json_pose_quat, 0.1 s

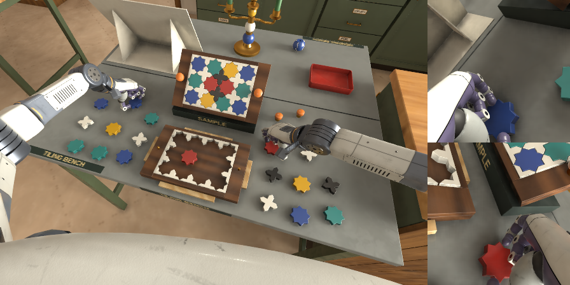R 523 -135 3, 0 0 -100, 79 61 0, 31, tips 16 15 107, 16 79 108, 6 43 74, -10 41 65, -22 39 59. L 655 409 3, 0 0 -100, -88 47 0, 26, tips 16 -18 107, 17 -74 108, 6 -44 74, -10 -40 66, -21 -39 59. Head 8 57. Camera 119 10 630, 53 8 -84, 15 -99 0
{"right": {"position": [0.523, -0.135, 0.003], "rotation": [0.000, 0.443, 0.897, 0.003], "gripper": 0.031, "thumb": [0.016, 0.015, 0.107], "index": [0.016, 0.079, 0.108], "middle": [0.006, 0.043, 0.074], "ring": [-0.010, 0.041, 0.065], "little": [-0.022, 0.039, 0.059]}, "left": {"position": [0.655, 0.409, 0.003], "rotation": [0.001, 0.515, -0.857, -0.001], "gripper": 0.026, "thumb": [0.016, -0.018, 0.107], "index": [0.017, -0.074, 0.108], "middle": [0.006, -0.044, 0.074], "ring": [-0.010, -0.040, 0.066], "little": [-0.021, -0.039, 0.059]}, "head": [0.148, 1.000]}

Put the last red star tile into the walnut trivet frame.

{"right": {"thumb": [0.016, 0.015, 0.108], "middle": [0.006, 0.044, 0.074], "little": [-0.021, 0.039, 0.059]}, "left": {"rotation": [0.002, 0.516, -0.857, -0.001], "gripper": 0.011, "thumb": [0.017, -0.035, 0.102], "index": [0.019, -0.058, 0.101], "middle": [0.006, -0.044, 0.071], "ring": [-0.010, -0.040, 0.064], "little": [-0.021, -0.039, 0.057]}}
